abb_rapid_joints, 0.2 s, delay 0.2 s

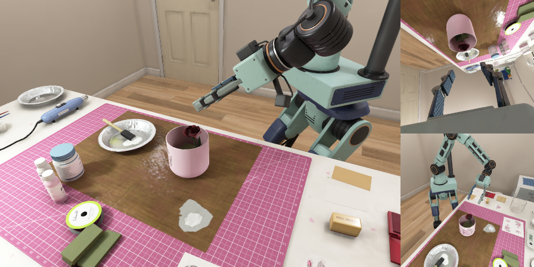R joints -45 31 4 100 -56 73 128, 503 208 273, 50 -60 -62, 77 64 -1, 76. Torso joints 344. Camera 679 741 553, -22 -79 -57, -96 29 -4
MoveAbsJ [-45.3,31.2,4.1,99.5,-56.1,73.1,128.2], vmax, fine, tool0;
g_MoveTo 75.6;
Set_torso [344.0];

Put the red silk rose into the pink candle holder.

Stop;
